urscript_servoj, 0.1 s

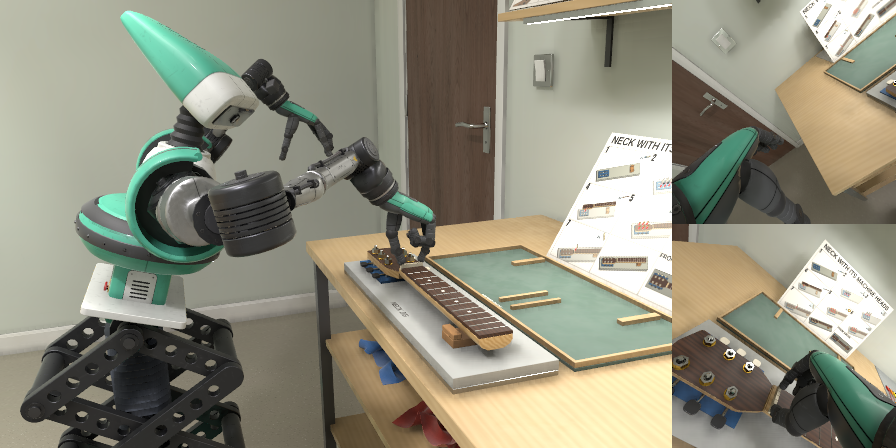R joints 144 78 -115 134 71 -71 60, 495 -234 81, 1 0 -100, 100 -1 1, 12, tips 15 27 124, 16 66 125, 6 43 74, -10 40 66, -21 39 60. L joints 112 76 -46 136 92 -104 58, 402 230 224, 0 0 -100, -100 0 0, 96, tips 15 12 123, 21 -106 124, 4 -106 125, -13 -107 122, -28 -104 102. Torso joints 115. Base. Camera 88 -1277 432, 24 94 -25, 97 -26 -5
servoj([2.5107, 1.3545, -2.0064, 2.3333, 1.2382, -1.2471, 1.0416]) # right
rq_move(222) # right
set_thumb([0.015, 0.027, 0.124]) # right
set_index([0.016, 0.066, 0.125]) # right
set_middle([0.006, 0.043, 0.074]) # right
set_ring([-0.010, 0.040, 0.066]) # right
set_little([-0.021, 0.039, 0.060]) # right
servoj([1.9505, 1.3185, -0.8104, 2.3759, 1.6139, -1.8077, 1.0088]) # left
rq_move(0) # left
set_thumb([0.015, 0.012, 0.123]) # left
set_index([0.021, -0.106, 0.124]) # left
set_middle([0.004, -0.106, 0.125]) # left
set_ring([-0.013, -0.107, 0.122]) # left
set_little([-0.028, -0.104, 0.102]) # left
set_torso([0.115])
set_base([0.000, 0.000, 0.0000])

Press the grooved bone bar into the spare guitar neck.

servoj([2.5027, 1.3560, -2.0265, 2.3344, 1.2192, -1.2326, 1.0464]) # right
rq_move(247) # right
set_thumb([0.016, 0.036, 0.122]) # right
set_index([0.016, 0.058, 0.123]) # right
set_middle([0.006, 0.043, 0.072]) # right
set_ring([-0.010, 0.040, 0.064]) # right
set_little([-0.021, 0.039, 0.058]) # right
servoj([1.9522, 1.3111, -0.8120, 2.3714, 1.6110, -1.8117, 1.0098]) # left
set_base([0.000, 0.000, 0.0001])
